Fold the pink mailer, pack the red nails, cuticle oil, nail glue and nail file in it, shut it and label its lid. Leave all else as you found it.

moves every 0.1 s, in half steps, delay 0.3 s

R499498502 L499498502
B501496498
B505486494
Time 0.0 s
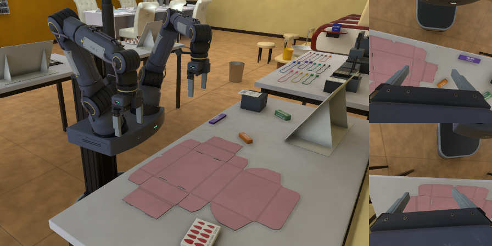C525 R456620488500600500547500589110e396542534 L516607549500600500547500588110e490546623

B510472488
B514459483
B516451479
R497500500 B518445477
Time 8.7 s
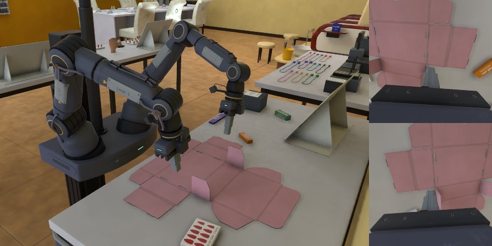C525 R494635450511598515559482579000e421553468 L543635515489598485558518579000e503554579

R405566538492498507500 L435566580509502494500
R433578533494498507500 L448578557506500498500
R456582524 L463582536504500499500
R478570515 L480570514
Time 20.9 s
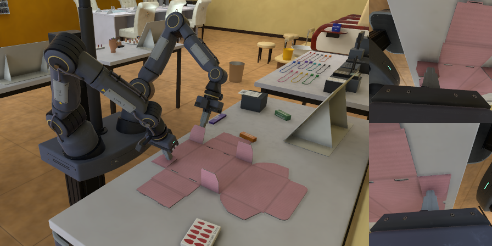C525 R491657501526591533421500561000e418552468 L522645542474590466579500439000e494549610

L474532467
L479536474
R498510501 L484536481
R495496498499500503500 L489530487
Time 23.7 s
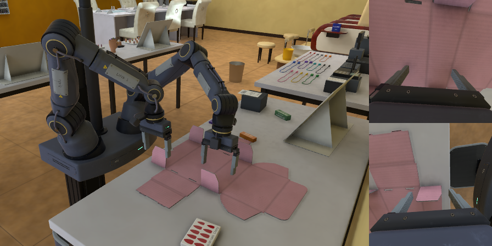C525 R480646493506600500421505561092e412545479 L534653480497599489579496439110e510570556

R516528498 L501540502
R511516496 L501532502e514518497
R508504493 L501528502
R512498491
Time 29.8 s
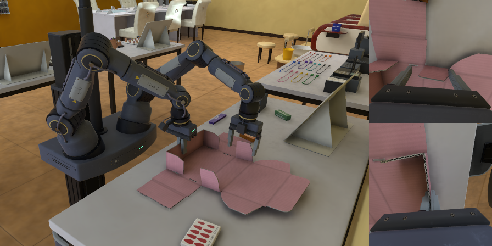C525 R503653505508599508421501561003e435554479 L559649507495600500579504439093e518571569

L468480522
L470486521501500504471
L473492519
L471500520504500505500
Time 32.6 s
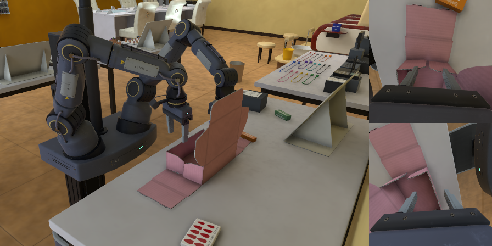C525 R496630492503600508442495582076e421547479 L541642521501600495580496441063e505554587

R459526381493564505500
R463534381493560503500
R463538381492558501500
R464540383492556501500
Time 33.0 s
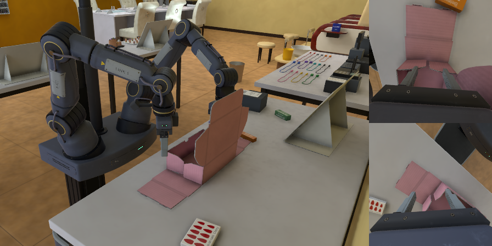C525 R486629467500600508496492600076e413546476 L541642521501600495580496441063e505554587

R470554402492548501500
R476570423494536500500
R486574460496520501500
R494566485
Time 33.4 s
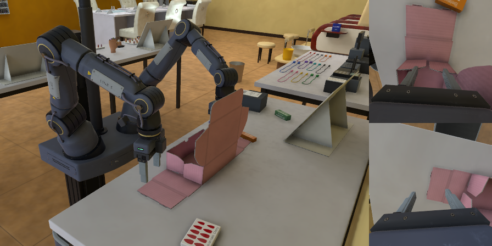C525 R478637441501600503539497592076e412548471 L541642521501600495580496441063e505554587

R500540500
R499512503497500499500
R499498503
hold
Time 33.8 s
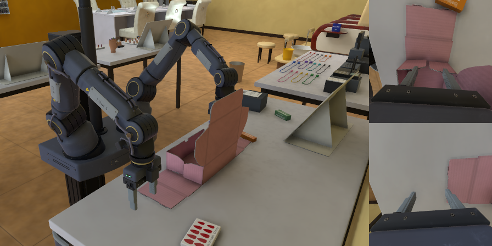C525 R475652430500600501555500584076e417553466 L541642521501600495580496441063e505554587

R501502502
R499516503498502501500
R497528503
R498530505499502503500
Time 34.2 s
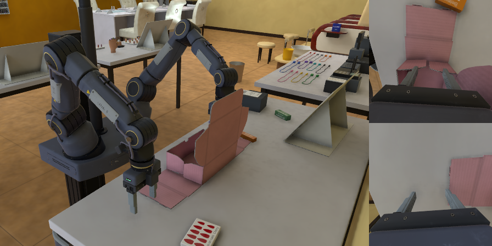C525 R474653430500600500555500583076e418553466 L541642521501600495580496441063e505554587

R500524506
R504512509
R506502510
R507500512
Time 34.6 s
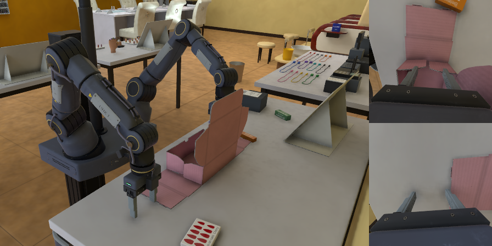C525 R474658431499600499556501583076e420554465 L541642521501600495580496441063e505554587

R506500510497498497500
R506496509490498485500
R506494509483498472500
R505490507477500464500
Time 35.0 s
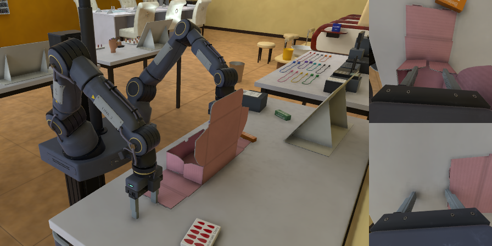C525 R475660432499600499556502583075e421555465 L541642521501600495580496441063e505554587

R505488507476498462500
R506486509480498461500
R506486509489500461500
R506482515507506463500
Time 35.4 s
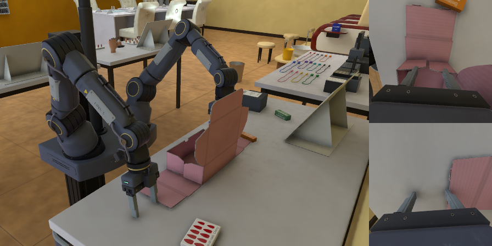C525 R475659432515598487557503582075e415550469 L541642521501600495580496440063e505554587

R506474519526510468500
R511466523535506473500
R517458526535500473500
R524450533533498474500
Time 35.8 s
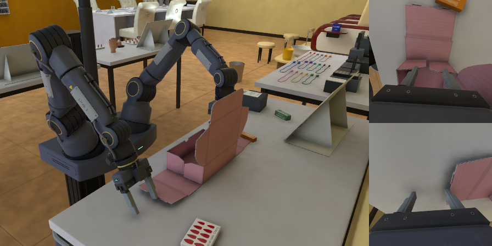C525 R476656433540589479558493581075e405547471 L541642521501600495580496440063e505554587

R529444540528498478500
R535440551523498482500
R543440560521500483500
R552446572516500487500
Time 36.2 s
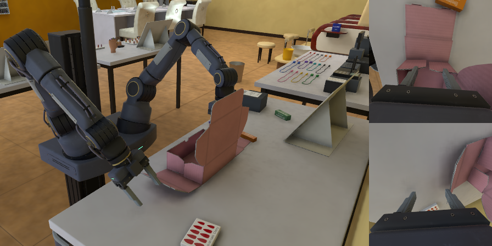C525 R479648438556583499556463574075e391550465 L541642521501600495580496440063e505554587

R560454580512500491500
R562470585507500495500
R563488587
R558506580496498501500
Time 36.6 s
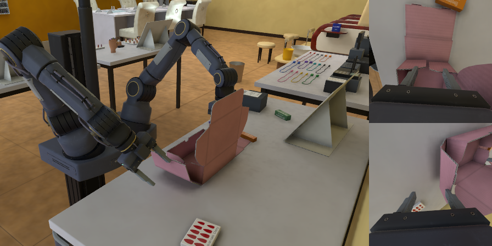C525 R488636450565575511551446567076e389549467 L541642521501600495580496440063e505554587

R553518574493498505500
R542528557488500509500
R532532543484500513500
R523532525480500514500
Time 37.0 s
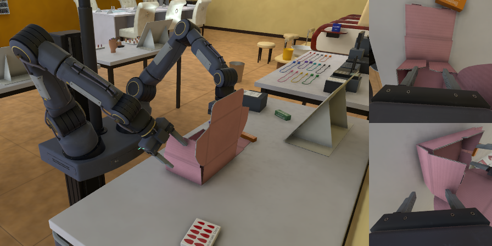C525 R501633467567574513550444566076e397547469 L541642521501600495580496440063e505554587

R516532513478500515477
R510522503485500510500
hold
R499500496
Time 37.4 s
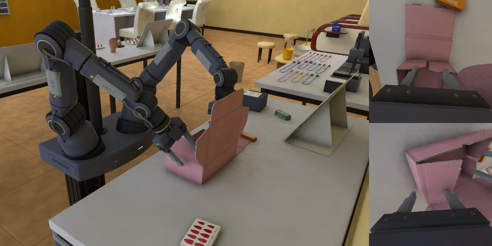C525 R508638476561579506554453570076e411545477 L541642521501600495580496440063e505554587

hold
hold
hold
hold
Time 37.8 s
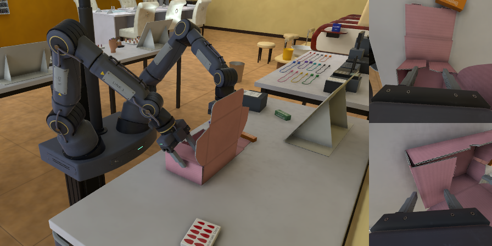C525 R510642477557583500556462574062e416544482 L541642521501600495580496441063e505554587

R504518499500498500500
R507538497496498501492
R508544493487498510500
R506536493477500518487
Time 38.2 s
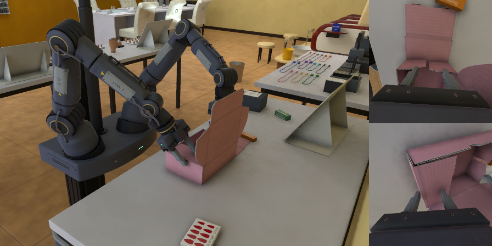C525 R510642477557583499556462574053e416544482 L541642521501600495580496441063e505554587

R503528492471500520500
R505526496471500520493
R502524495473500519500
R500518496475500519490
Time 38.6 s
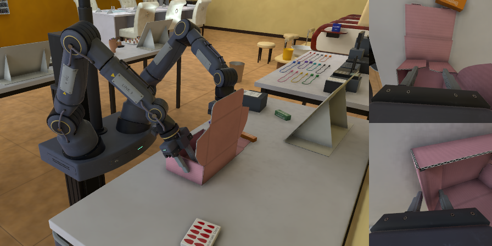C525 R511650475549587491558476578040e424546486 L541642521501600495580496441063e505554587

R495508493485500510465
R496500495
R492498490498500501500
R491496488
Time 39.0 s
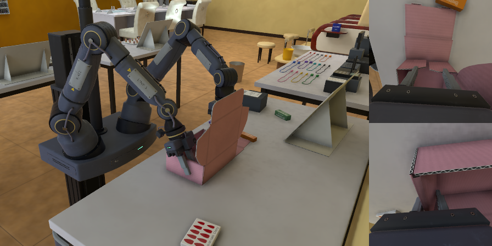C525 R511653473537589474560499580027e434547501 L541642521501600495580496441063e505554587

R493494492e493500494
R497494499
hold
hold
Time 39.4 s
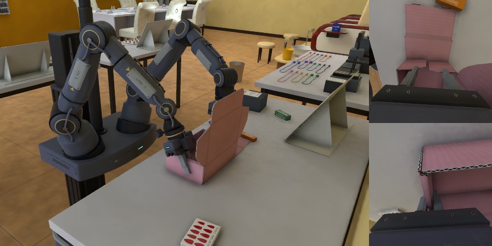C525 R510652471537589474560499580009e433546501 L541642521501600495580496441063e505554587

hold
R498508501500500500507
R498520501
R498528501
R498540501500500500500
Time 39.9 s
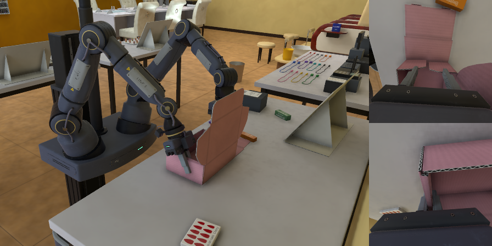C525 R510652471536589473560501580009e432546501 L541642521501600495580496441063e504554588

R498540501502500499507
R498538501
R498532501
R498532501
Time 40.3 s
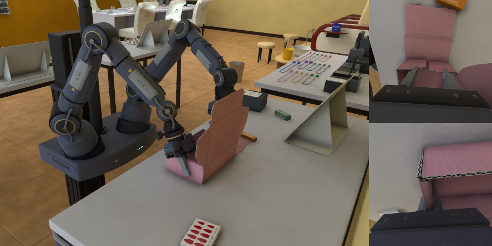C525 R510655471537589473559500581010e435547501 L541642521501600495580496441063e505554587

R500532500
hold
hold
hold
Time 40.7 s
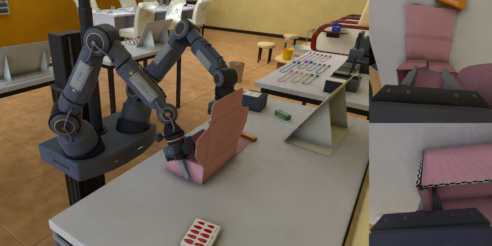C525 R509657472535590474559500580010e436548500 L541642521501600495580496441063e505554587

R502514499497500497490 L497484503501498502500
R503502501 L502454510501492504513
R503498501 L521444532502464506500
R499498498 L538458558506436509500
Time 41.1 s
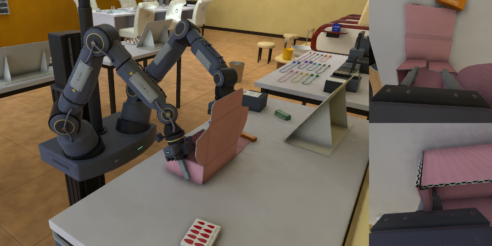C525 R509657472535590474559500580009e436548500 L541642521501600495580496441063e505554587

R486500493 L548474571507420512500
R473500487 L548486571507420512500
R464502484 L549500573506418509500
R466502485 L547512574505416502500
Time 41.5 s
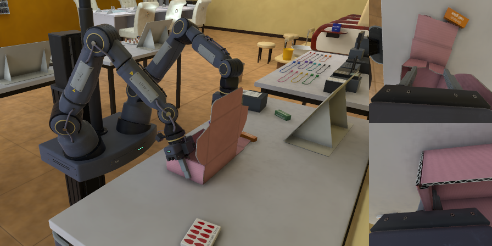C525 R510657472536590474559500581009e436548501 L546633528497600497593501463075e502552590

R477504490 L545528575506418498500
L542540574506420493500
L541556572507422491500
L533566562504432490500
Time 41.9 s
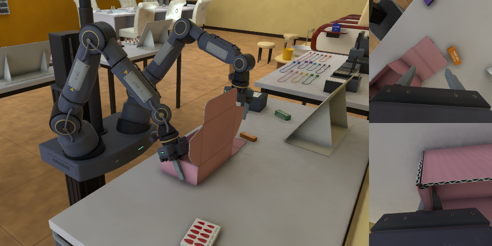C525 R504657469536589473560500580009e432546500 L557633544492600498597508524076e503553593

L521574541503456492500
L507566519503482497500
L501542504502494499500
hold
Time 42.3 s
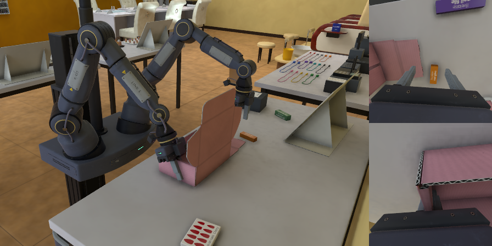C525 R503657469536590474560500580009e432546499 L565642557498600499574503568076e504554595

hold
hold
hold
hold
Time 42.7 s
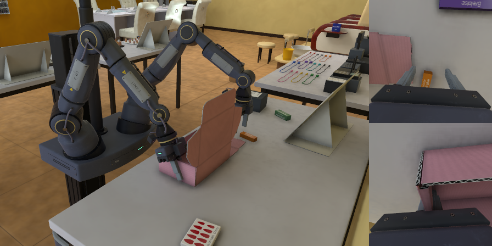C525 R503657469535590474560500580009e432546499 L567654561500600500563500578076e507556594

hold
L496496500
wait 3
L501516497501502497500
L503532497503502497500
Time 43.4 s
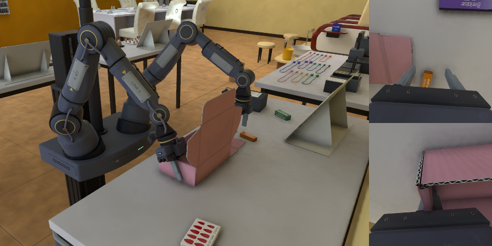C525 R503657469536590474560500580009e432546499 L566653561500600500563500578076e507556594

L501534497
L497522497
L491510495
L489502489
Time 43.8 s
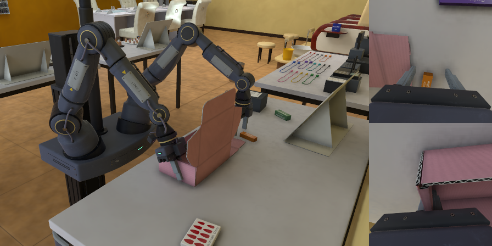C525 R503657469535590474560500580009e432546499 L567658560501600501564498577076e508557593

L490500487
L491500488499500498500
R499502498 L493498492489500487500
L493494492477502475500
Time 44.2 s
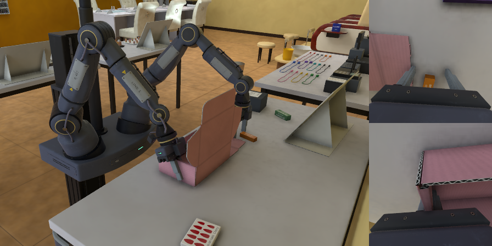C525 R503657469535590474560500580009e432546499 L566660559501600501564498577075e509557592

L494490491472502468500
L495488493472502468500
L495488493468502470500
L493486494467500477500
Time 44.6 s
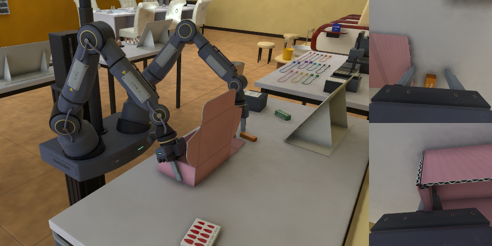C525 R503657468535590474559501580009e432546499 L566659559514599491564498577075e505554595

L491480493464494495500
R503502501499500496500 L487474490463490515500
L483466485463492526500
L480458478465498527500
